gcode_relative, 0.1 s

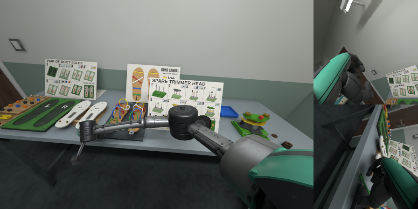R 605 62 12, 44 -38 -81, 64 77 -1, 19, tips 17 22 106, 17 68 108, 7 43 74, -10 40 66, -21 39 59. L 479 233 598, 76 0 -65, -65 0 -76, 15, tips 17 -26 106, 17 -68 108, 7 -43 74, -10 -40 66, -21 -39 59. Base. Head -27 28. Camera 135 -41 471, 73 -40 -55, -44 -89 5

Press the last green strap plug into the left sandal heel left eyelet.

T1 G91 G1 X-0.4 Y0.0 Z12.0 A0.0 B0.0 C-1.0 S17.7
T1 M100 (thumb) 0.3 1.6 -0.2
T2 G91 G1 X0.0 Y0.0 Z0.0 A0.0 B0.0 C0.0 S14.7
